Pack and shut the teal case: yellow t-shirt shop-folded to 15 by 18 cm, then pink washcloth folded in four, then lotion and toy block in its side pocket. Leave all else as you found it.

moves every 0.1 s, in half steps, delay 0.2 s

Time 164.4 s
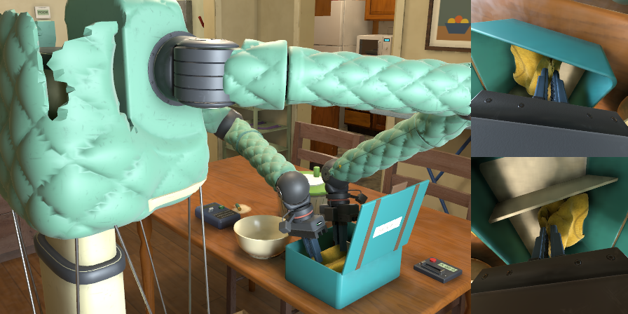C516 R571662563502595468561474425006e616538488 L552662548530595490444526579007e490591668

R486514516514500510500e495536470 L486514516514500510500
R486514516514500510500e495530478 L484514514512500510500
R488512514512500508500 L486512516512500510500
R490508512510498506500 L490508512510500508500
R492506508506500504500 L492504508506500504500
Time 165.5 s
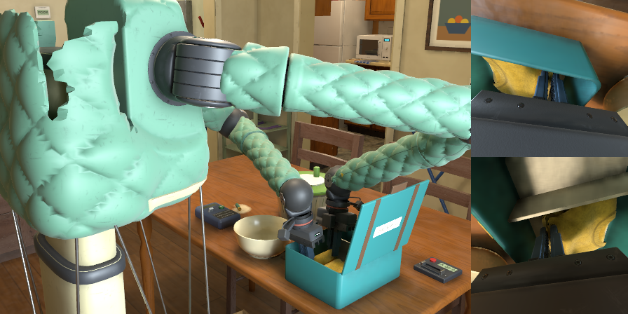C516 R567668568491598483563492423006e614546480 L548668553519598503442509581007e493589666

R500496498
L498496498
R498492498 L498490498
R498484498 L498484500
R496474500 L498476500
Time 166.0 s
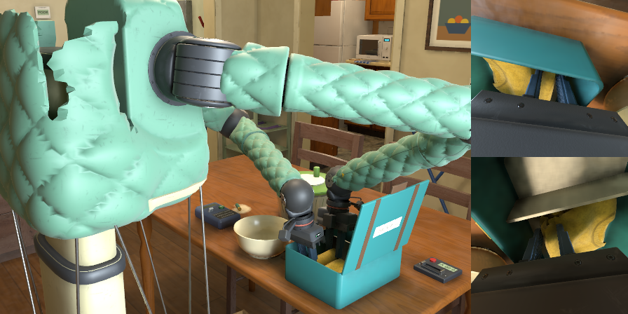C516 R568668568491598483563492423026e614546480 L548668552519598504442508581026e494589665

R496466502 L496466502
R496454504 L496452502e508476510
R496442504 L496442504e510468512
R496428502 L496430502e512464512
R494418502 L496420502e512462512
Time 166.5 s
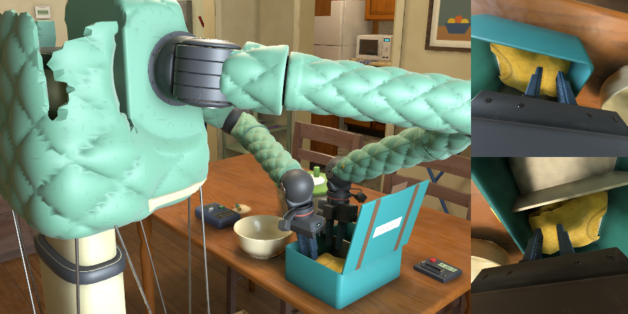C516 R568658568491598483563492423026e615541477 L548658553519598504442508581026e496584667

R494410504 L494410504e512458514
R492406508 L492406508e508456518
R490418512 L488418512e504460520
R488434512 L488434512e502466518
R488452512 L490452512e500476514
